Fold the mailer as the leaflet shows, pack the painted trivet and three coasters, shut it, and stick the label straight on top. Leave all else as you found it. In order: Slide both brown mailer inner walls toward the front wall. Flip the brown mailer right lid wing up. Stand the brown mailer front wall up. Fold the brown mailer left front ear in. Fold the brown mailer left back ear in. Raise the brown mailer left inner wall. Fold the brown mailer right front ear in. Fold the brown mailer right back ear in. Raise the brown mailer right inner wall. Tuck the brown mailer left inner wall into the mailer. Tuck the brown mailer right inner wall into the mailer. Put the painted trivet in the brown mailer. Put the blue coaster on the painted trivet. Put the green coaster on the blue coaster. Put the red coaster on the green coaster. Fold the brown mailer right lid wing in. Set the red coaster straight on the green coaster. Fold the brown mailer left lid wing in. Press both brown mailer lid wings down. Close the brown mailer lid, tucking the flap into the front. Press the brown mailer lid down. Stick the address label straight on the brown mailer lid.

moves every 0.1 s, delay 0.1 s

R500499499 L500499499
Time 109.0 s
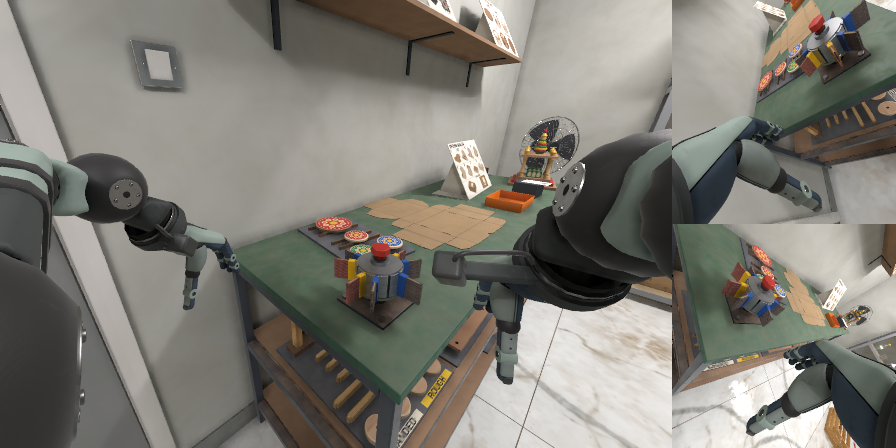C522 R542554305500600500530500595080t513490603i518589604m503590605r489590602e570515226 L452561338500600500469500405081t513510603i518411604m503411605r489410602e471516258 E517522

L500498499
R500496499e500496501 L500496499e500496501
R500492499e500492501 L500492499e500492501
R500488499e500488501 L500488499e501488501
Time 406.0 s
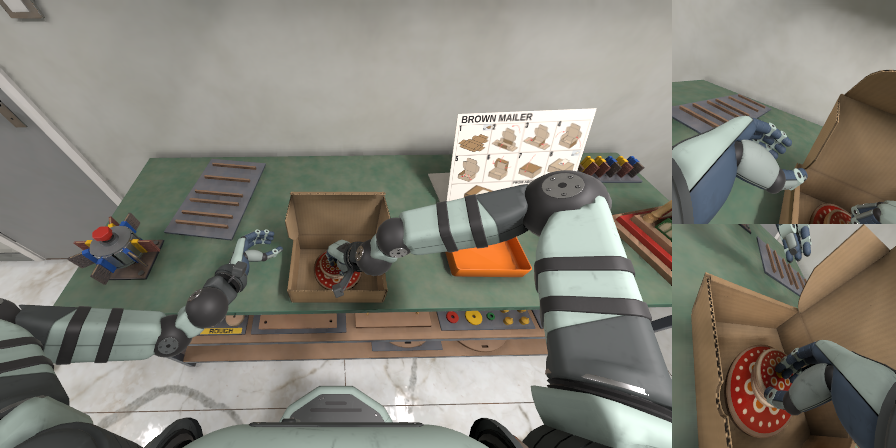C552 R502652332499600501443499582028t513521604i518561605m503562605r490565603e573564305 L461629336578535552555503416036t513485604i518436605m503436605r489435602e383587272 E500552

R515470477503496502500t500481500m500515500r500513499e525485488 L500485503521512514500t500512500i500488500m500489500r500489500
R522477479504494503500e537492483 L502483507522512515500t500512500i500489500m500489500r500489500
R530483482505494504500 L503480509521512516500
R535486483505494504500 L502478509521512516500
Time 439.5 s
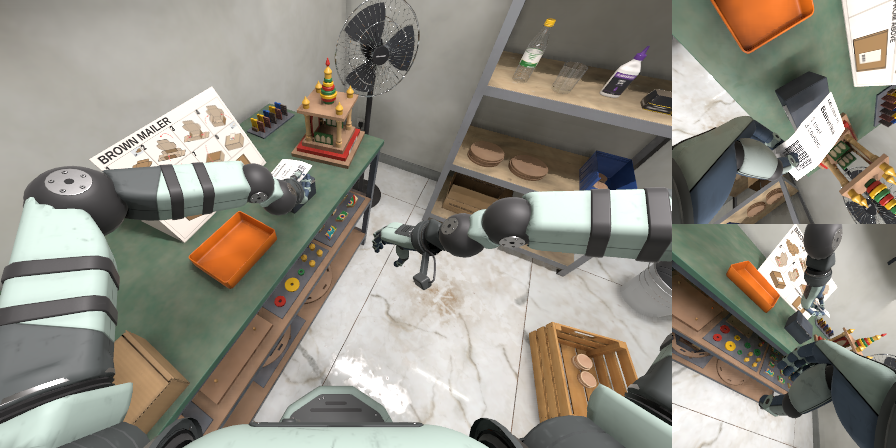C552 R529628328496600504430494571040t513513605i517565605m504566605r490566602e602545280 L476618382518500598500400500000t513466604i518458605m502459605r489462603e419560303 E500552

L500499465503517502500
L503499465504518502500t501480491i497517491m502510494
L505498465504518502500t501482492i498516492m501509494
L506498465504518502500t500484494i498515493m501509495
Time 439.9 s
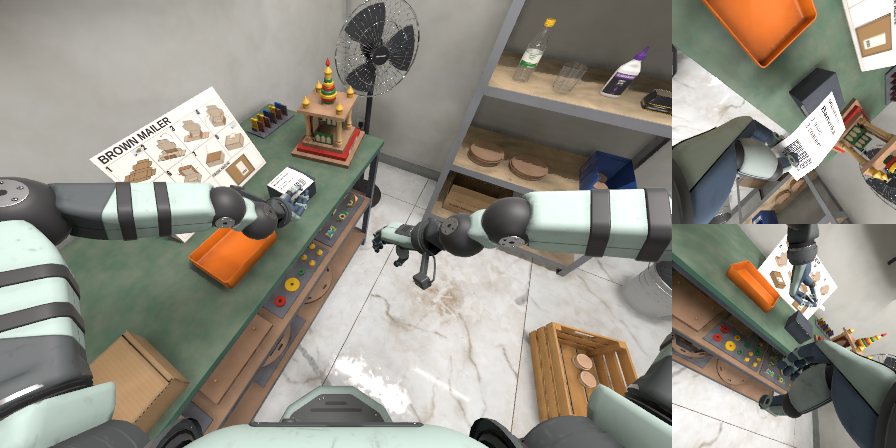C552 R529628328496600504430494571040t513513605i517565605m504566605r490566602e602545280 L477618367540496592502400494000t513466604i518458605m503459605r489462603e406559296 E500552

L508498466504518502500t500486494i498514493m501508495
L509499467504518502500t501484493i498515493m498507496
L509499468504518502500t501484494i498513494
L510499469504518502500
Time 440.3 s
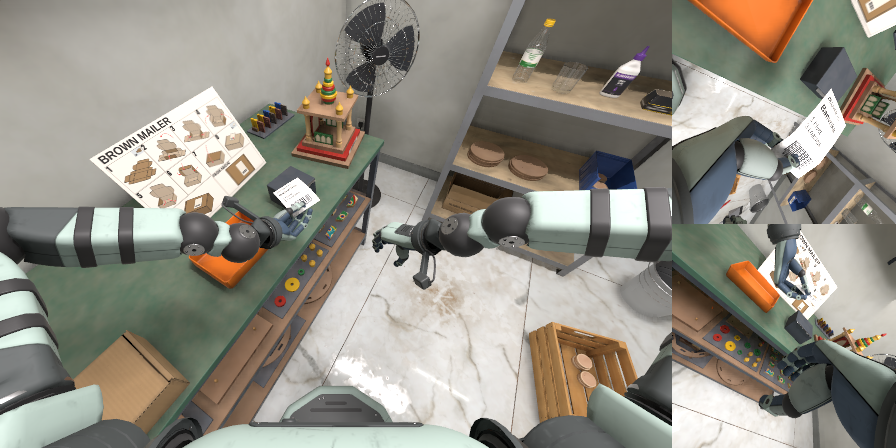C552 R529628328496600504430494571040t513513605i517565605m504566605r490566602e602545281 L480617352562492578503401488000t513467604i518459605m506459605r489462603e396561289 E500552

L510499470504518502500m501508495
L510499471504518502500
L509499473504518502500
L508499475504518502500
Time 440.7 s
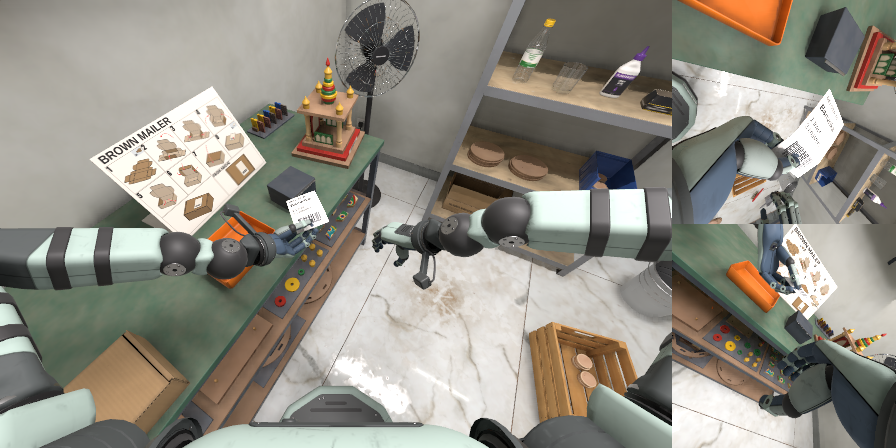C552 R529628328496600504430494571040t513513605i517565605m504566605r490566602e602545281 L485617339581490558502402481000t513467604i519459605m506459605r489462603e390564284 E500552

L507498478504518502500t501484493m497507496
L506499481504517502500
L504499488503511502500
L501499496501504501500t502484494m501508495
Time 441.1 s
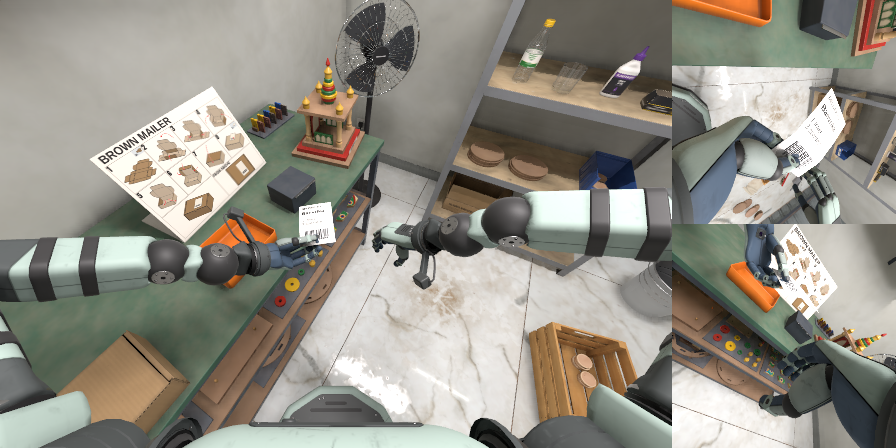C552 R529628328496600504430494571040t513513605i517565605m504566605r490566602e602545281 L489616329593490535499403475000t513467604i519459605m503459605r489462603e388564280 E500552

L500499499
hold
hold
hold
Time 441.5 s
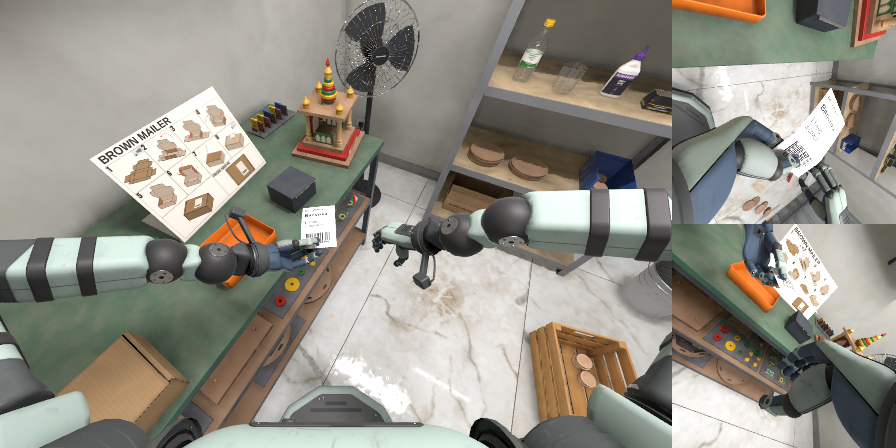C552 R529629328496600504430494571040t513513605i517565605m504566605r490566602e602545281 L489616328594491532499403474000t513467604i519459605m507459604r489462603e387564280 E500552

L501500500
hold
hold
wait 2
Lt503483493 B500501505
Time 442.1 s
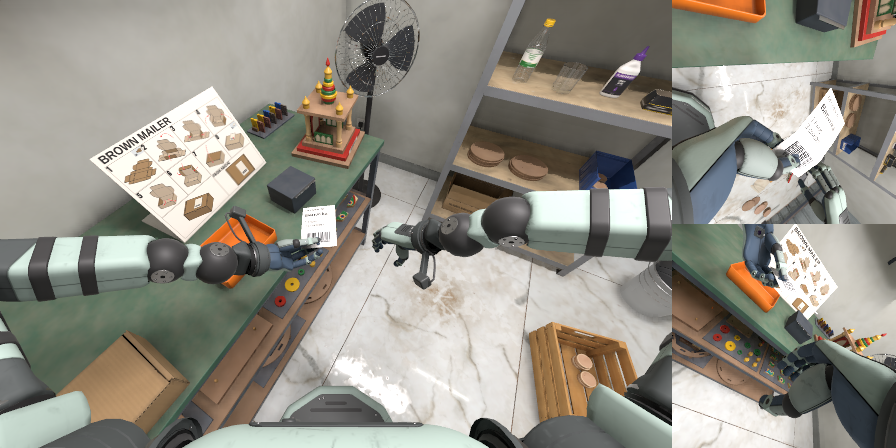C552 R529629328496600504430494571040t513513605i517565605m504566605r490566602e602545281 L489616328594491532499403474000t513467604i519459605m507459604r489462603e388564280 E500552

B499502513
B497504523
B496505533
B496507542
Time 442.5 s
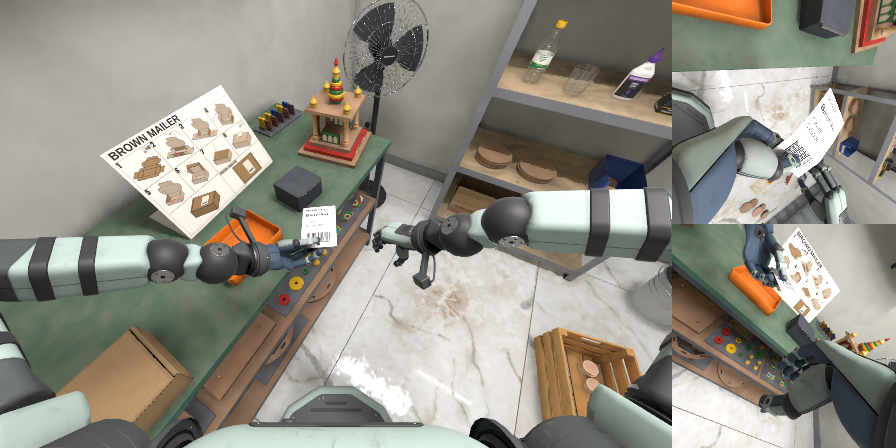C552 R529629328496600504430494571040t513513605i517565605m504566605r490566602e602545280 L489616328594491532500403474000t514467604i519459605m507459604r489462603e387564280 E500552

B495508550
B494509557
Lm498509494 B493510564
B493511570
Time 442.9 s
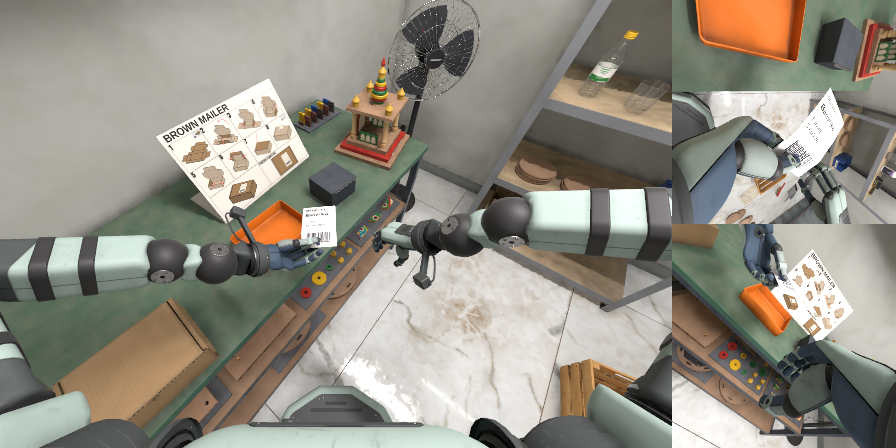C552 R529629328496600504430494571040t513513605i517565605m504566605r490566602e602545280 L489616328594491532499403474000t514467604i519459605m507459604r489462603e387564280 E500552

B492512575
Lt503483493m501506496 B492512578
B491512581
B491512582
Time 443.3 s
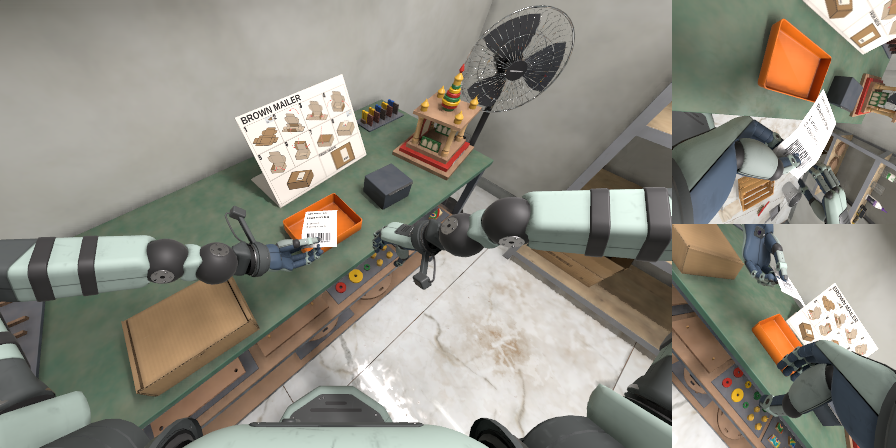C552 R529629328496600504430494571040t513513605i517565605m504566605r490566602e602545280 L489616328594491532499403474000t514467604i519459605m502460603r489462603e387564280 E500552

B491513582
B491513582
B492512579
B492512577
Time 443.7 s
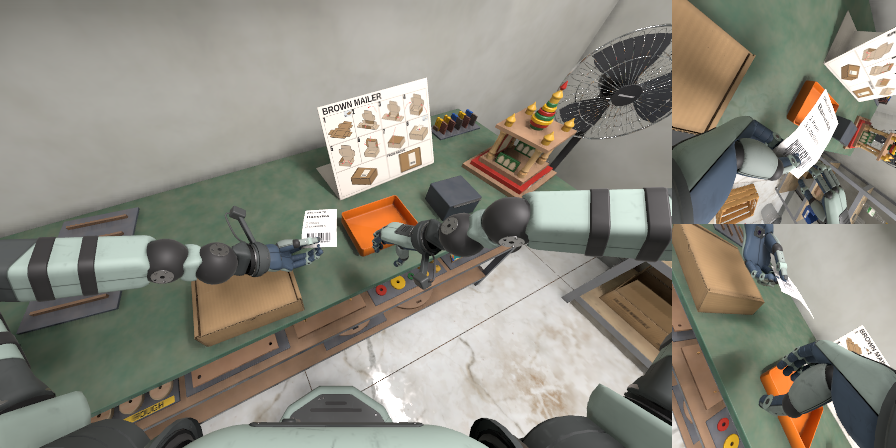C552 R529628328496600504430494571040t513513605i517565605m504566605r490566602e602545280 L489616328594491532499403474000t514467604i519459605m502460603r489462603e388564280 E500552

B492511572
B493510566
B494509559
B495509553
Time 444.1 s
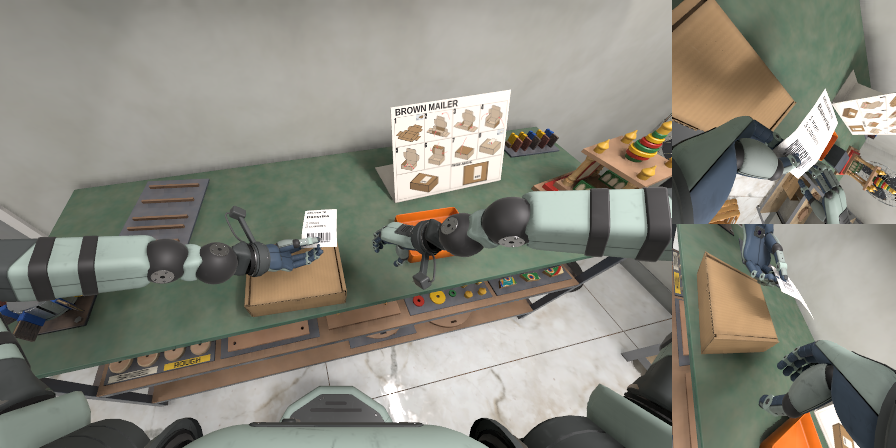C552 R529628328496600504430494571040t513513605i517565605m504566605r490566602e603545281 L489616328594491532499403474000t514467604i519459605m502460603r489462603e388564280 E500552

Lt501483493 B495507545
B496506536
B497504527
B499503517
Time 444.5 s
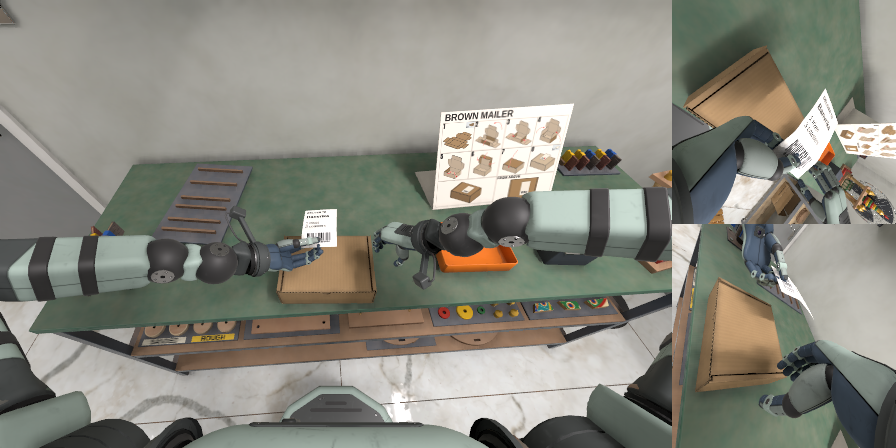C552 R529628328496600504430494571040t513513605i517565605m504566605r490566602e603545281 L489616328594491532499403474000t514467604i519459605m502460603r489462603e388564280 E500552

B500501508
hold
hold
hold
